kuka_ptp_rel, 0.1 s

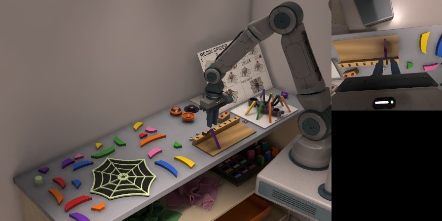R joints 2 21 11 122 -6 37 23, 466 54 114, 0 1 -100, 17 98 1, 20. Torso joints 542. Base. Camera -400 1453 1108, 54 -68 -50, -78 -62 0

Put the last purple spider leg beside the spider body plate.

PTP_REL {A1 -0.41, A2 0.87, A3 -0.41, A4 0.31, A5 -0.62, A6 -1.33, A7 0.56}
